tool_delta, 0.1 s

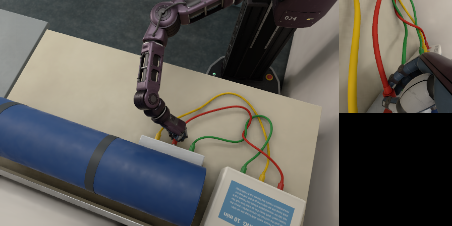R -18 836 177, -6 88 -48, 99 0 -14, 10, tips 14 28 105, 21 50 106, 6 50 105, -8 36 47, -18 35 42. Base. Camera 898, -5 95 31, 100 5 0

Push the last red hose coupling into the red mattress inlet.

R499499501500500500490t502524491i496487495m499489495r500500500l500499500 B500500500
